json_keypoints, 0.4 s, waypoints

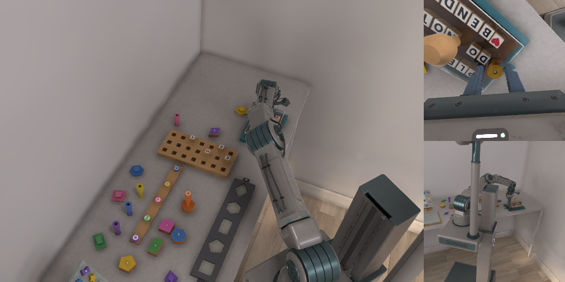R -245 -622 63, 0 1 -100, 19 98 1, 36. Base. Camera 612 301 1413, -37 -54 -75, -85 52 5
{"arm": {"points": [-244.6, -622.3, 183.3, -250.1, -649.1, 63.1, -239.6, -594.0, 63.4]}, "base": [0.0, 0.0, 0.000]}

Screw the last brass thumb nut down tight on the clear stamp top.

{"arm": {"points": [-244.3, -622.2, 182.9, -246.4, -631.3, 62.9, -242.6, -611.6, 63.0]}}
